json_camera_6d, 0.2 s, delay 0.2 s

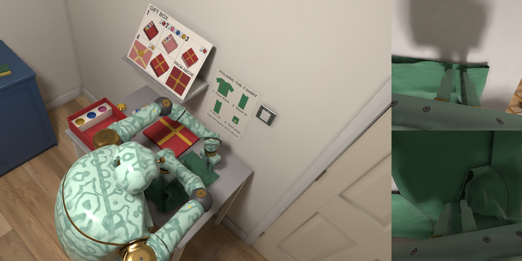R -158 265 1435, -10 68 72, 65 60 -47, 15. L 72 202 1535, -3 75 67, 65 52 -55, 16. Base. Camera 2097, 16 -62 -77
{"right": {"position": [-0.158, 0.265, 1.435], "rotation": [0.752, -0.425, 0.505, 0.652, 0.596, -0.469], "gripper": 0.015}, "left": {"position": [0.072, 0.202, 1.535], "rotation": [0.756, -0.419, 0.503, 0.654, 0.517, -0.551], "gripper": 0.016}, "base": [0.000, 0.000, 0.000]}

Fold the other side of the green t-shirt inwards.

{"right": {"position": [-0.156, 0.256, 1.424], "rotation": [0.752, -0.427, 0.502, 0.646, 0.629, -0.433], "gripper": 0.025}, "left": {"position": [0.070, 0.195, 1.525], "rotation": [0.751, -0.426, 0.504, 0.656, 0.562, -0.504], "gripper": 0.025}, "base": [0.000, 0.000, 0.001]}
